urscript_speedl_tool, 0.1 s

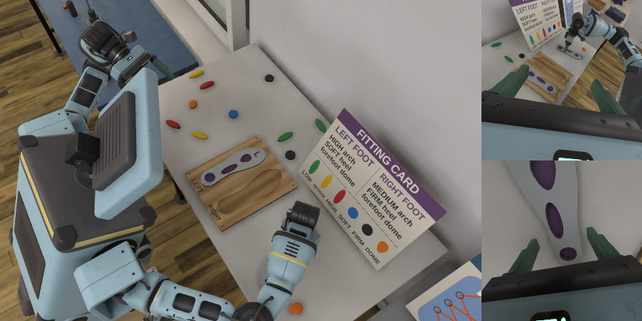R 148 1199 430, 1 100 -1, -71 1 71, 85. L -259 849 767, 73 49 -48, -51 -6 -86, 110. Base. Camera 1237, -2 85 52, 100 3 0

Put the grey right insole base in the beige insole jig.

speedl(in_tool([0.005, -0.002, 0.008, 0.00, 0.00, 0.00]), a=5) # right
rq_move(58) # right
speedl(in_tool([0.000, 0.000, 0.000, 0.00, 0.00, 0.00]), a=5) # left
rq_move(0) # left
set_base([0.000, 0.000, 0.00])
